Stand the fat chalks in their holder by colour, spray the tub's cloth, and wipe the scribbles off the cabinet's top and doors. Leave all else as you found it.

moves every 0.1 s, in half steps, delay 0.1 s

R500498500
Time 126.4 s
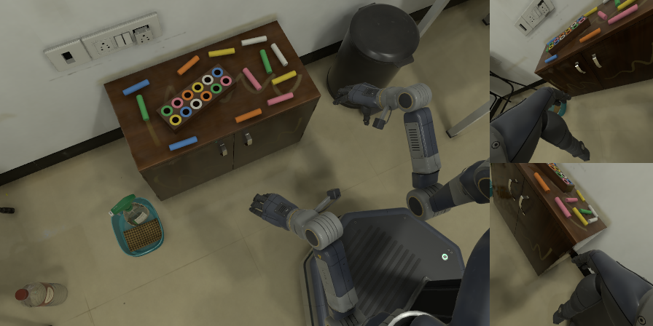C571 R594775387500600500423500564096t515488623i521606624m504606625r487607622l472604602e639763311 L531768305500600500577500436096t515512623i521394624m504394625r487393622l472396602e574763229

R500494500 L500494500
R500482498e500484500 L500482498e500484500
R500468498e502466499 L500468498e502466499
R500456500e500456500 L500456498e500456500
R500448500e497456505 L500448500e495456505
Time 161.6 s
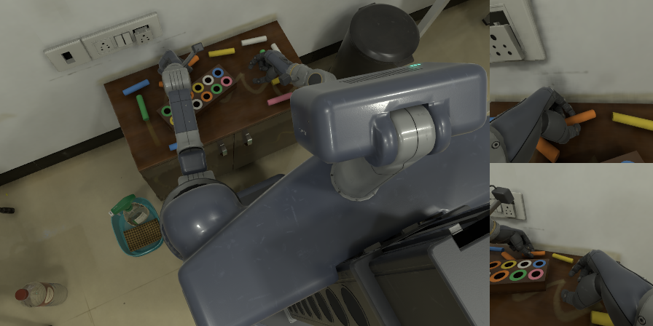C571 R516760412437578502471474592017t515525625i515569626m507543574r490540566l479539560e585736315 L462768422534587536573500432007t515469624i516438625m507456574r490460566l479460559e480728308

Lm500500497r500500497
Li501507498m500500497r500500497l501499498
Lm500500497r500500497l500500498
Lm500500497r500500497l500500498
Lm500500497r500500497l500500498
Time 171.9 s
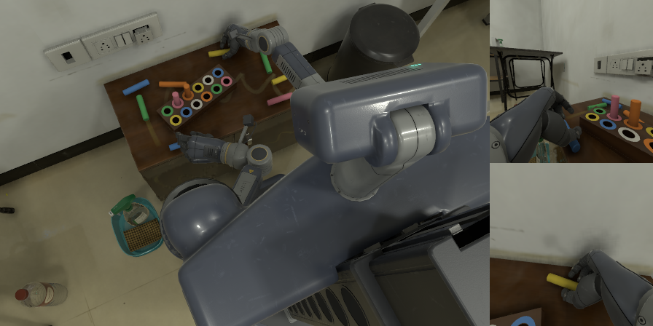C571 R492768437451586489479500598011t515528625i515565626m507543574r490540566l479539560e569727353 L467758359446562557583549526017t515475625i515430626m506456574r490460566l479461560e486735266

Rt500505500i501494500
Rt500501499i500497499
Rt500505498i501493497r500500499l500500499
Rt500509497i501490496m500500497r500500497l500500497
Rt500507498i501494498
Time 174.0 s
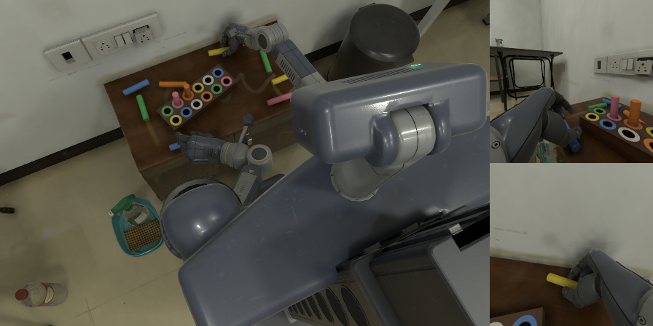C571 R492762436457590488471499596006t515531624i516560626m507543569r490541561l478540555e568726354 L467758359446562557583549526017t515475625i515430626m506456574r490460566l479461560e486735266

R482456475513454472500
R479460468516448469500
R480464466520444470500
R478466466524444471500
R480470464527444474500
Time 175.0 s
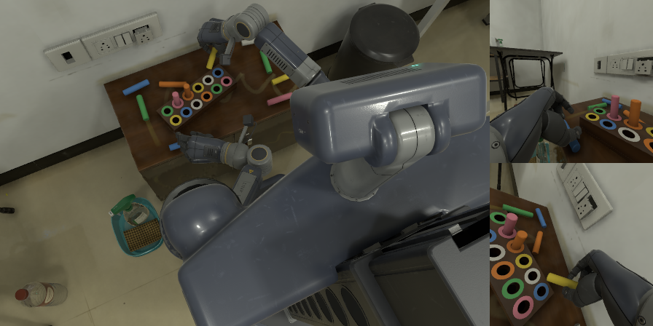C571 R484747420504598518405498530006t515531624i516560626m507543569r490541561l478540555e567721363 L467758359446562557583549526017t515475625i515430626m506456574r490460566l479461560e486735266

R487486462538444495500
R489490462537444501500
R491492463536444503500
R490494465537444507500
R490496465536444511500
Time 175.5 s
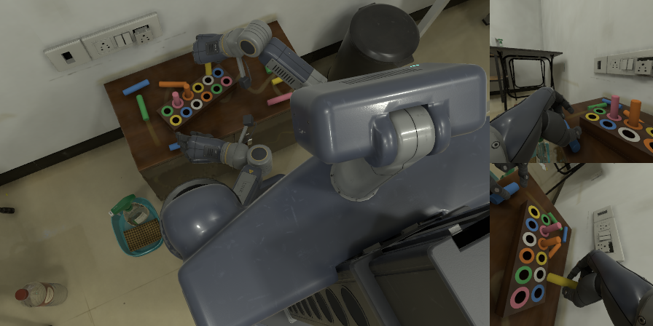C571 R480744411487585551403499477006t515531624i516560626m507543569r490541561l478540555e574726357 L467758359446562557583549526017t515475625i515430626m506456574r490460566l479461560e486735266

R492500465533444516500
R494502468533444518500t500506498i501494498m500501499r499501499
R495506472530446520500t500507498i501493498m500501498l500500499
R494512474528450521500t500508498m500500497r500501498l500500498
R493516478522458520500t500509498i501492498m500500497r500501498l500501498
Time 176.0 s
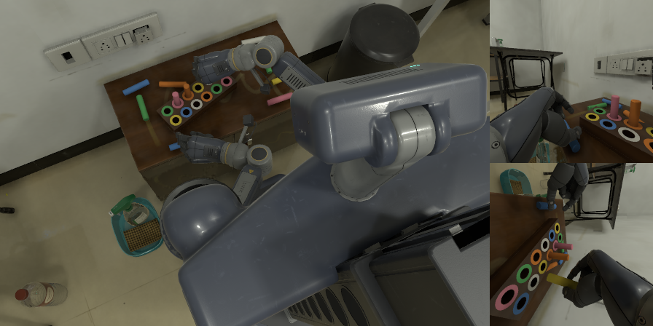C571 R476744402446563556427499432006t515531624i516559625m507544567r490542560l478540554e582730351 L467758359446562557583549526017t515475625i515430626m506456574r490460566l479461560e486735266

R496520484515468514500t500506499i501494499
R498516491508482508500t500504499i501495499m499500500l501500500
R499512496503492505500m500500502r500499501l501499501
R499508498501496502500r500499502
Rt501505499l500500501
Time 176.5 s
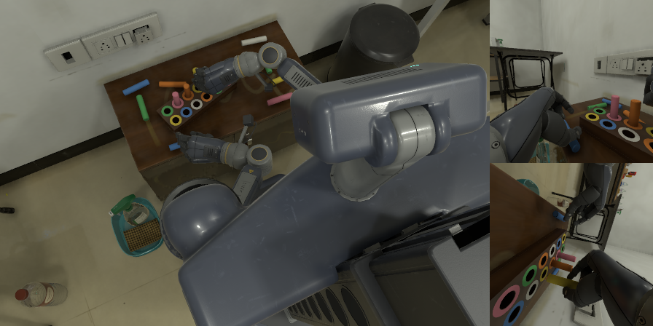C571 R474748399429551549443499418006t515531624i516560626m507544566r490542559l479540553e582730350 L467758359446562557583549526017t515475625i515430626m506456574r490460566l479461560e486735266

hold
hold
hold
R501502496498500501500
R501504496495500503500
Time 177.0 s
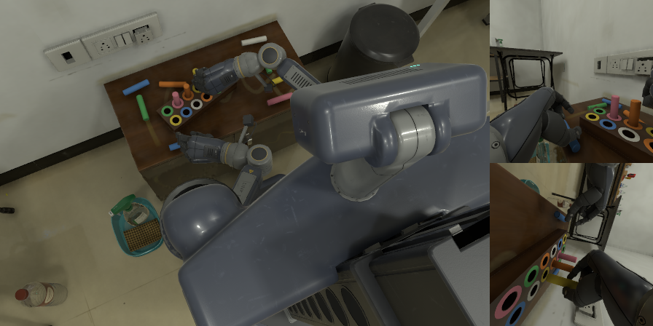C571 R474748399429551549443499418006t515531624i516560626m507544567r490542560l478541554e582730350 L467758359446562557583549526017t515475625i515430626m506456574r490460566l479461560e486735266

R500508498495500505500
R499508498
R500510498
R500510498
R500510498
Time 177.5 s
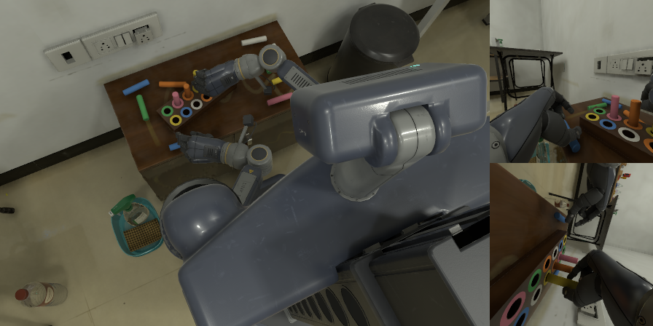C571 R474751399428551547443495418006t515531624i516560626m507544567r490542560l478541554e582731349 L467758359446562557583549526017t515475625i515430626m506456574r490460566l479461560e486735266

R500506498
hold
hold
R500506500 L487494509499498494500
R500512500 L470488519497496487500
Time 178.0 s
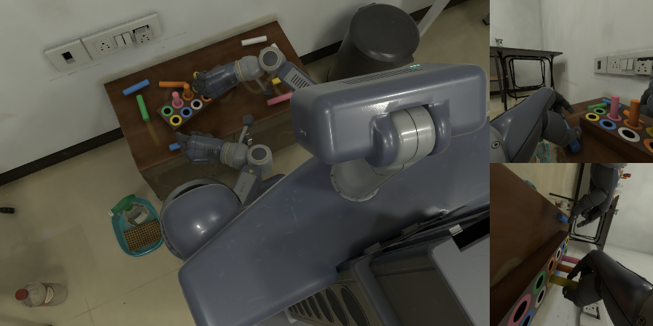C571 R474752398428551547443495418006t515531624i516560626m507544567r490542560l478541554e582731349 L467758359446562557584548526017t515475625i515430626m506456574r490460566l479461560e487735266

R500514500 L453484532497496479500
R500514498t501504499i500497499m500500501 L438484542497494472500
R500512498t500501500i500499500m500500501 L428486550496494468500
R500508500t500499500i500501500m500500499 L421492555494494466500
R500504500t500498500i500502500m500500499 L419500554495492464500
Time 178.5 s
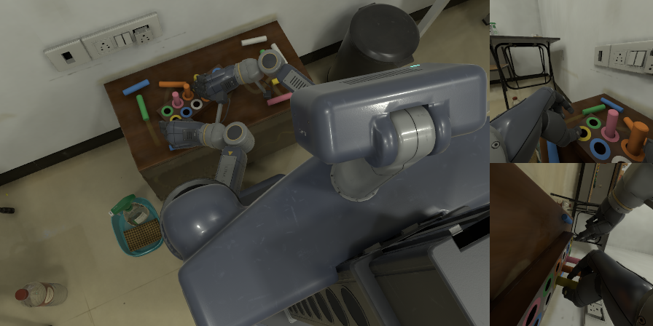C571 R474756399428551547443495418007t515530624i516561626m507544568r490542560l478541554e582731348 L451755370460576552591528529017t515475625i515430626m506456574r490460566l479461560e487736276

Rt500497500i500503500 L421506553496492466500
R500500498t500496500i500504500 L433512547497494470500
Rt500496500i499507500m500499503r500500502l500500502 L445518538496496474500
R503490497t500498500i499505499m499499505r500498503 L463520524498498483500
R507478496m499500505r500498503 L478516513498498491500
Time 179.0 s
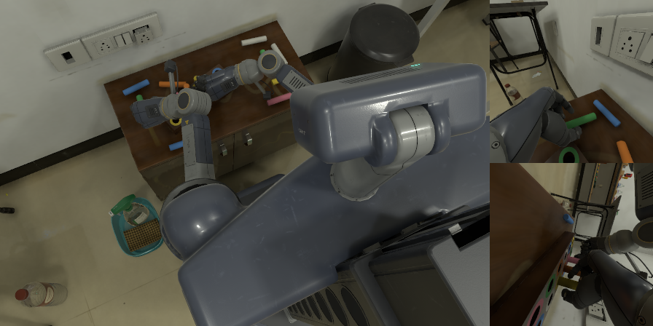C571 R474756399428551547443495418015t515525624i515567626m507544569r490541561l478541555e582731348 L433759383480586547594503534017t515475625i515430626m506456574r490460566l479461560e482734293

R511466497499502498500m500500502r500499503l500500502 L490508506499498496500
R513462497497506497500m500500502
R515462506494516492500m500500502r500500502 L500500498
R519468513487526486500l501500501
R524476527480538481500
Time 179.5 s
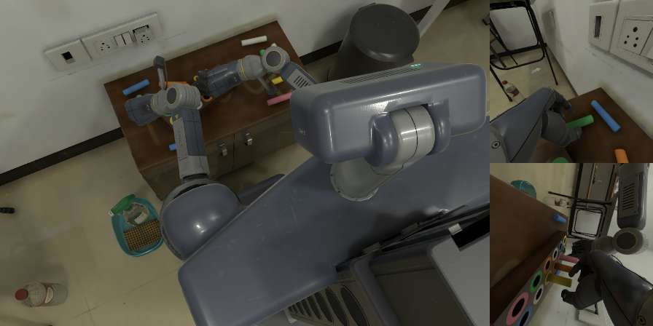C571 R478748399435556551436495423016t515525624i515569625m506543574r490540565l478540558e584731347 L432761384483587546594500535017t515475625i515430626m506456574r490460566l479461560e481734294

R528486536475548477500l500499501
R531492543470552478500l500499501
R530498545468554480500
R532500547465556483500
R532500547462558487500t500499500i500501500
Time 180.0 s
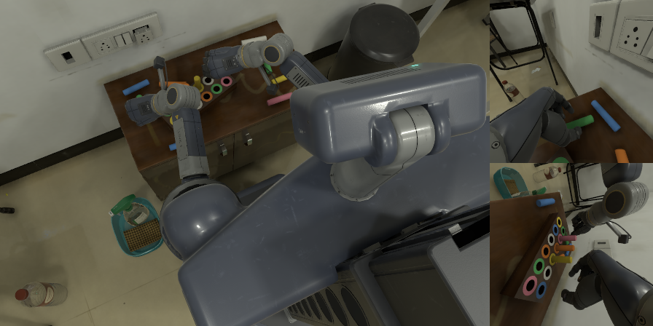C571 R488746412477582553406495466016t515525624i515569625m506543574r490540566l478539559e581729352 L432761384483587546594500535017t515475625i515430626m506456574r490460566l479461560e481734294

R531502549461558490500
R533504549460556494500
R535506550459556500500
R535506550460556503500i500499500
R537508550463556507500
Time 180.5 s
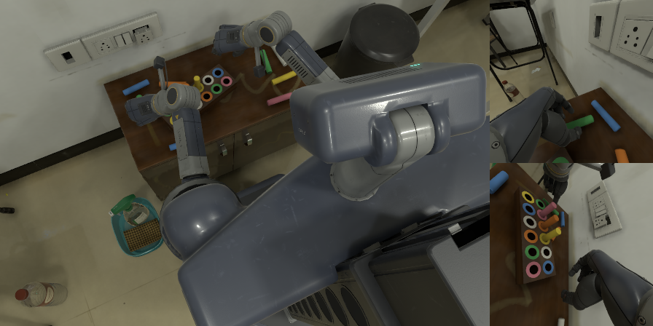C571 R497748423500596526401496515017t515524624i515570625m506544574r490540566l478539559e576725360 L432761384483587546594500535017t515475625i515430626m506456574r490460566l479461560e481734294

R537510550464556512500e499486520
R539512549465556516500
R541512549466556520500
R542516547469556523500
R542516547471556526500
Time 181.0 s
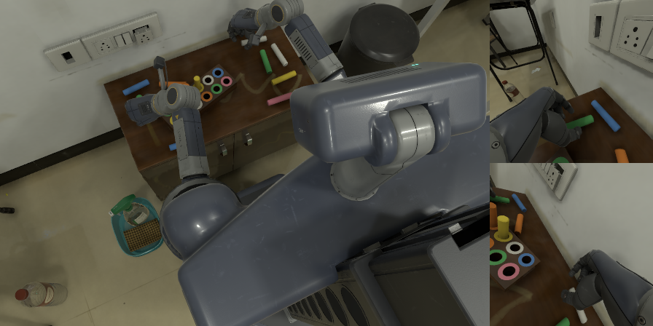C571 R507752436491599493423498564017t515524624i515569625m506544574r490540566l478539559e576723363 L432761384483587546594500535017t515475625i515430626m506456574r490460566l479461560e481734294

R542520547474554529500
R542522545478554530500
R538524536483548527500
R532524529488540524500
R521522522494528517500
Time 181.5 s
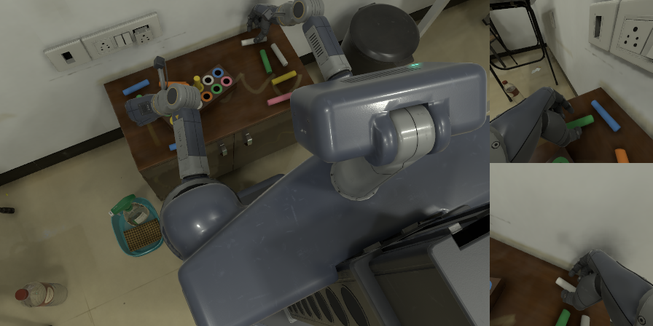C571 R517758447460590484463500593017t515524624i515569625m506544574r490540566l478539559e578725360 L432761384483587546594500535017t515475625i515430626m506456574r490460566l479461560e481734294

R513518514497518512500
hold
R502502500500502500500
hold
hold
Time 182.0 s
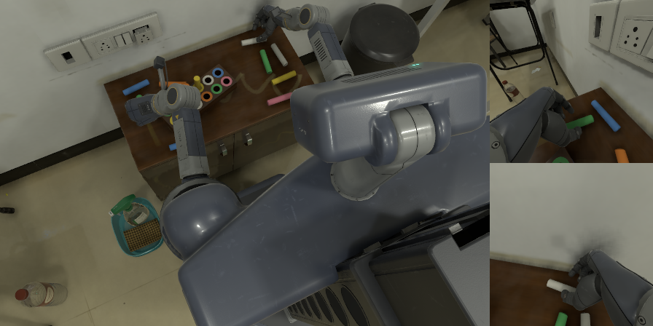C571 R519761450452587487474500596017t515524624i515569625m506544574r490540566l478539559e578725359 L432761384483587546594500535017t515475625i515430626m506456574r490460566l479461560e481734294

R499498498500500500500
hold
R500498498 L500504498
L500512498
L499520498t500499500i500502500
L499526498
L499524496502500500500
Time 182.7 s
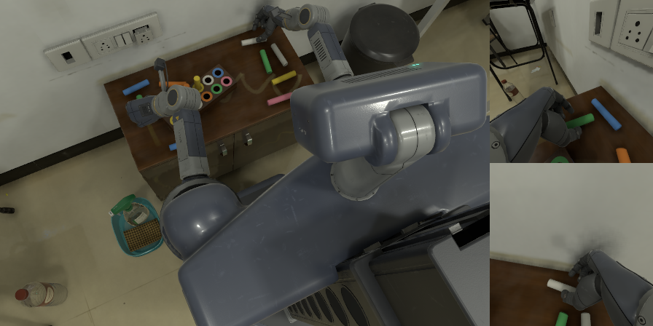C571 R519761450452586487474500596017t515524624i515569625m506544574r490540566l478539559e578726359 L432764384483587546594500535016t515475625i515431626m506456574r490460566l479461560e481734293

L500518498t500499500
L500510498t500491500i500507500
Lt500489500
Lt500495500i500507500
Li500503499
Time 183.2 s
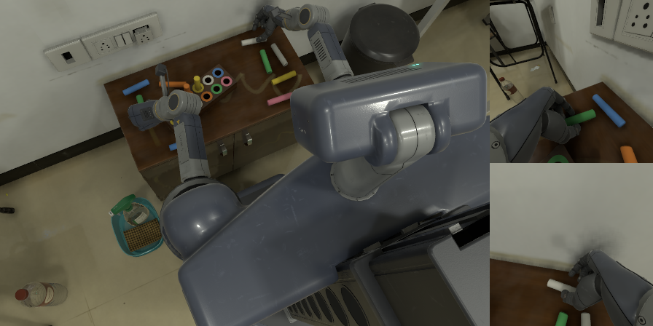C571 R519761450452587487474500596017t515524624i515569625m506544574r490540566l478539559e578726359 L432768383482586547594500535006t515467625i515437626m506456574r490460566l479461560e482734292

Lt500496498i501508497m500500499r500500499l500500499
L500500500t501491497i502509497m500500497r500500497l501500497
Lt501490497
Li501507498m500500497r500500497l501499497
Lm500500497r500500497
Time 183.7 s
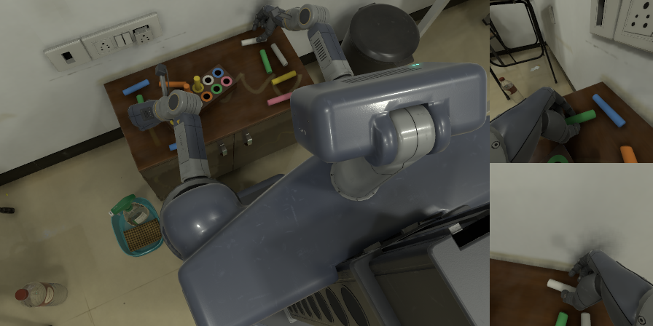C571 R519761450452587487474500596017t515524624i515569625m506544574r490540566l478539559e578726359 L432768383482586547594500535005t515468624i516439625m506456571r490460563l479461557e482734292

Lm500500497r500500497l500500498
Lm500500497r500500497l500500498
hold
Lm500500497r500499498l500499498
hold
Lm500500497r500499498l500499498
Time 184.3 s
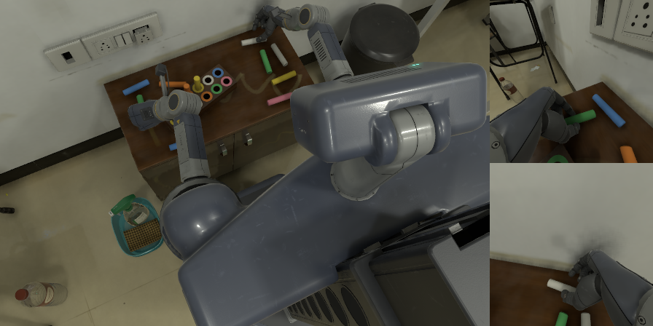C571 R519761450452587487474500596017t515524624i515569625m506544574r490540566l478539559e578726359 L432768383482586547594500535005t515468624i516439625m506456565r490459558l479459553e482734292

hold
L500494498
L500484498498502500500m500499499r499499499
L500474498494510499500
L502466500490518498500
L504462499484530498500
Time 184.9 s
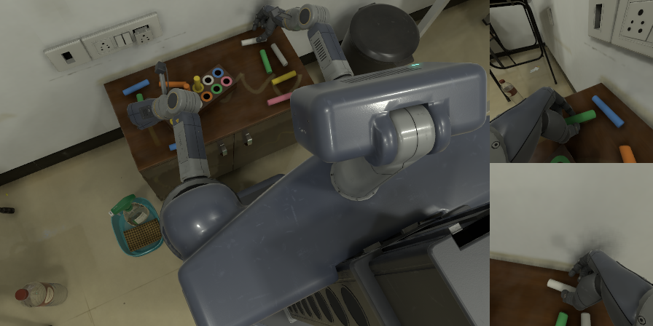C571 R519761450452586487474500596017t515524624i515569625m506544574r490540566l478539559e578726359 L432764383485588545595500530005t515468624i516439625m506455563r490458556l478459551e481734292

L506460499478544499500
L510462500474552498500
L512464501469556501500
L512470501468560504500
L514474501469562507500e477494511
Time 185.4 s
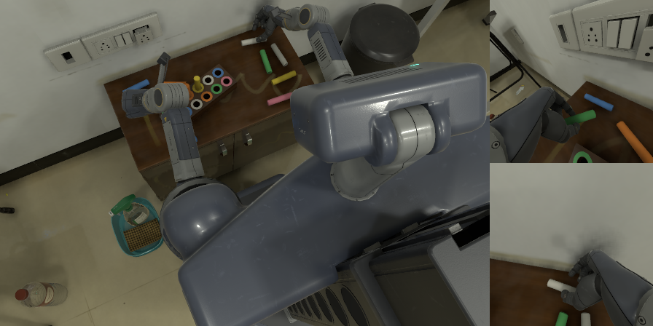C571 R519761450452586487474500596017t515524624i515569625m506544574r490540566l478539559e578726359 L435755383502597525599502486005t515468624i516439625m506455563r490458556l478459551e479733294

L515474499470560511500
L515476498470560513500
L516478500473560516500
L518480500474560520500
L519482498478560523500
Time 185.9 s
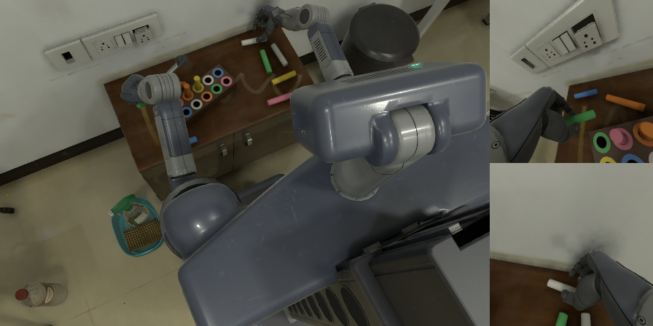C571 R519761450452587487474500596017t515524624i515569625m506544574r490540566l478539559e578726359 L439749382496600498575501434005t515468624i516439625m506455563r490458556l478459551e474732296

L519484497481560526500
L520488495485560527500
L520488495487560528500
L520488495490560531500
L520490493494560532500
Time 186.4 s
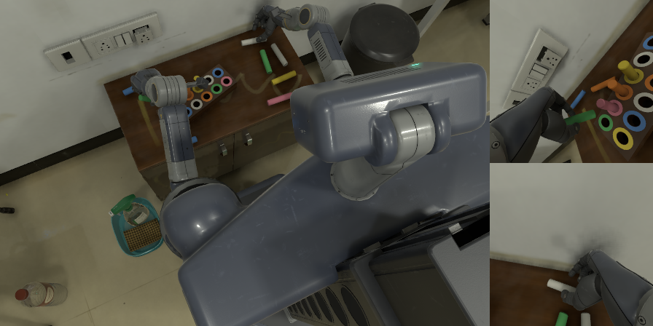C571 R519761450452586487474500596017t515524624i515569625m506544574r490540566l478539559e578726359 L443745381467594492528501404005t515468624i516439625m506455563r490458556l478459551e475733291

L519494490496560532500
L517496490500560533500t502491497r500499500
L517496490504560532500
L517498490509560531500
L515500487511560530500
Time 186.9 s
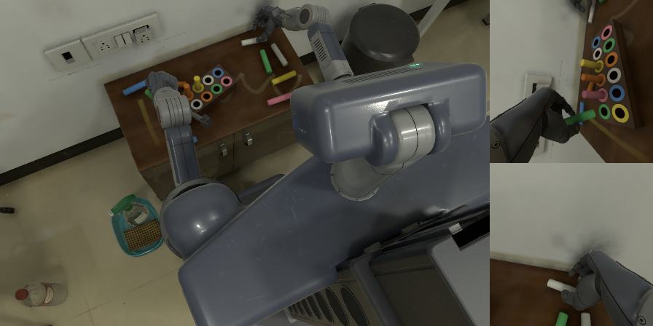C571 R519761450452586487474500596017t515524624i515569625m506544574r490540566l478539559e578726359 L448743380442578523466502406005t516467624i516439625m506455563r490457557l478459551e483736278

L514504487514560528500
L511506488518560527500
L511510488520556526500
L509514490518550521500
L508516494515540516500
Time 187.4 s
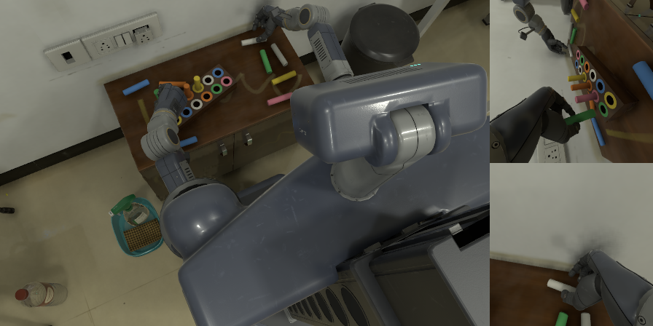C571 R519761450452586487474500596017t515524624i515569625m506544574r490540566l478539559e578726359 L451745378448558563423501436005t516467624i516439625m506455563r490457557l478459551e494735269

L505516497512526509500
L502514499507514506500
L500510498
L500504498500502500500
hold
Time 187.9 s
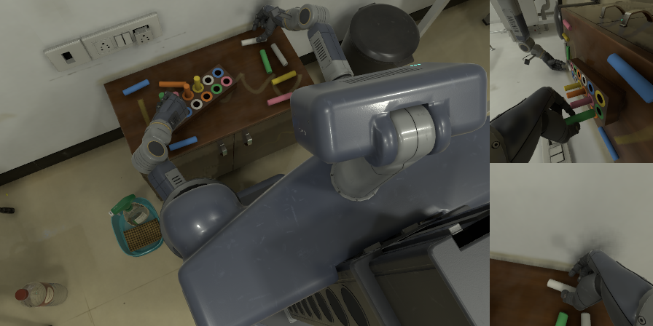C571 R519761450452587487474500596017t515524624i515569625m506544574r490540566l478539559e578725359 L452748378454551572416500446005t516467624i516439625m506455563r490457557l478459551e495735269

hold
L502502500500500502500t500492498
L502506499499500504500
L500508498
L500508498500500502500
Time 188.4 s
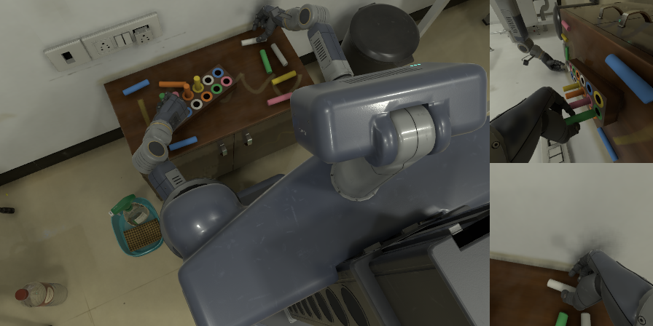C571 R519761450452587487474500596017t515524624i515569625m506544574r490540566l478539559e578726359 L452749378453551572415498447005t516467624i516439625m506455563r490457557l478459551e496735269

L500508500
L500510500
L500510498
L500510498
L499506498
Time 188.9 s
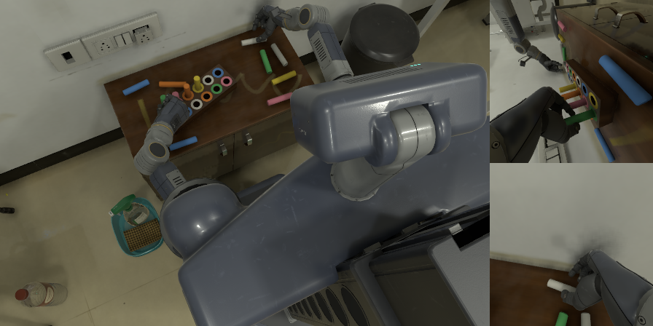C571 R519761450452587487474500596017t515524624i515569625m506544574r490540566l478539559e578726359 L452751378453551572415498447005t516467624i516439625m506455563r490457557l478459551e496735269

hold
hold
hold
R500508498 L502506500
R499516496t500501500 L502512500
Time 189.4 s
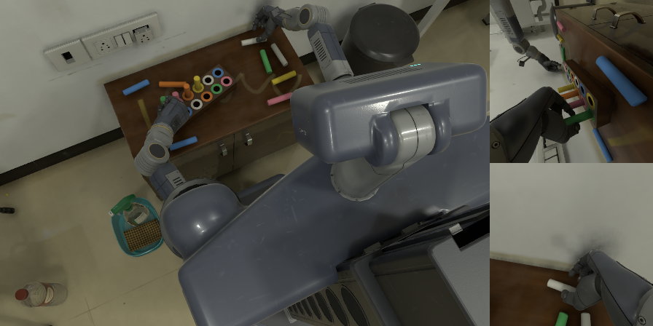C571 R519761450452587487474500596017t515524624i515569625m506544574r490540566l478539559e578726359 L452752378453551572415498447005t516467624i516439625m506455563r490457557l478459551e496735268

R499522496t500506499i500495499m500500499r500501499 L500514498
R499524496t500502500i500498500m500500501r500501500 L500514498t501494499i501506499
R500522498t500504499i500497499m500500499 L500512500t500498500i500502500
R500514498t500501500i500499500m500500501r500500501 L500508500t500501500i500499500
R500506500t500509501i501491501 L500504498t500502500i500498500
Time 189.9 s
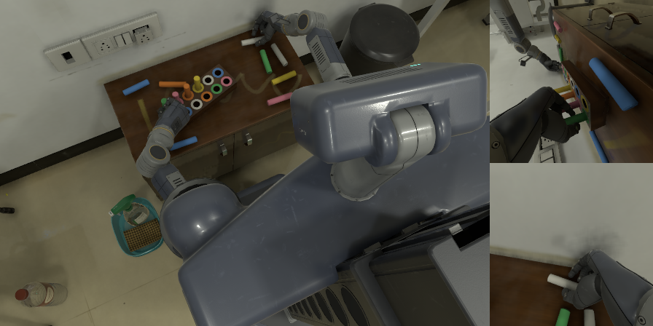C571 R519767449452586486474500596011t515528624i515566625m506543573r490540565l478539559e578726358 L452756378453551572415498447006t516468625i515438626m506455563r490457557l478459551e497735268

Rt500501500i500499500m500500501 Lt500503499i500497499
Rt500501500i500499500 Lt500504500i500496500
Rt500504499i500496499 Lt500505500i500495500m500502503r500501502l500501502
Rt501509498i501491498m500500497r500500498l501500498 Lm500501503r500502506l500502505
Rt501509498i501490498r500500497 L500500500m500502508l500501504
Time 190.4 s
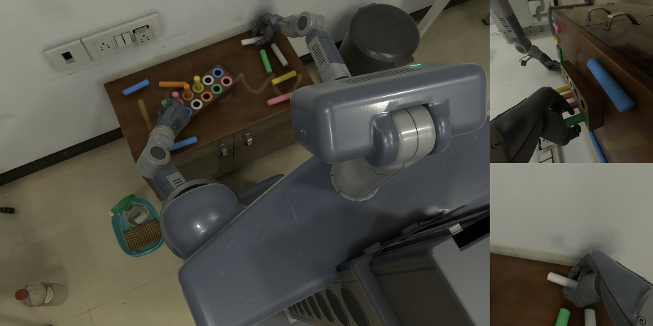C571 R519768449452586487474500596005t515532624i516562625m506543574r490540565l479539559e578726358 L452757378453551572415498447015t515474624i516432626m507456566r490459559l478460554e497735268

Rm500500497r500500497l501500497 Lm500501507
Rm500500497r500500497 L500498498m500500503r500500502l501500502
Rm500500497r500500497l500500498 L501490496m500500502r500500502
Rm500500497r500500497l500500498 L503480495m500500502r500500502
L506468493498500500500r500500502l500500502
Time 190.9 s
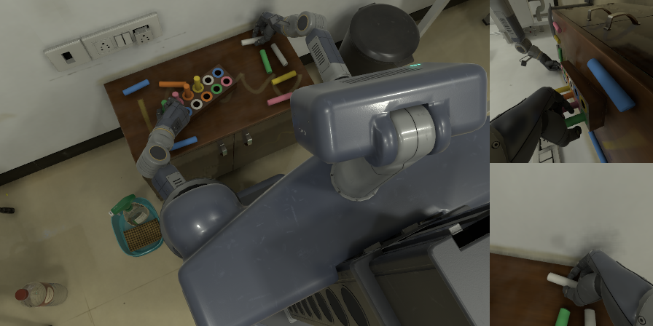C571 R519768449452587487474500596005t515532624i515561626m507544569r490540561l479540555e578726358 L452755378453551572415498447015t515474624i516431626m507457573r490459564l479461557e497735268

Rm500500497r500501497l500501498 L506458493497498495500m500499502r500500502
L504452501493492488500
Rm500500497l500501498 L503450511489488479500
Rr500501499 L500452525483482467500
L498460534478476457500t500501500
